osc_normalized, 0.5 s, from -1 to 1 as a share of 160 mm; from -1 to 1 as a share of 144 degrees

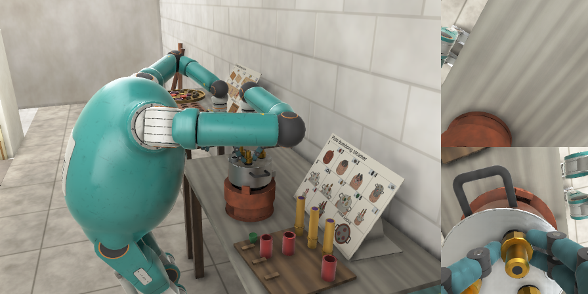R 380 -33 237, -1 1 -100, -98 18 1, 22, tips 0 -20 145, 12 19 146, -12 20 146. L 363 245 191, 0 2 -100, 87 50 1, 126, tips 0 95 132, 12 -93 134, -12 -93 134. Base. Camera -86 -1190 769, 28 89 -37, 95 -30 -2

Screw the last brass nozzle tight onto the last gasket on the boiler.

[0.002, 0.001, -0.030, 0.000, 0.000, -0.017, 0.88, 0.000, 0.000, 0.000, 0.000, 0.000, 0.000, 0.000, 0.000, 0.000, 0.000, 0.000, 0.000, 0.000, 0.000, 0.000, -1.00, 0.000, 0.000, 0.000, 0.000, 0.000, 0.000, 0.000, 0.000, 0.000, 0.000, 0.000, 0.000]
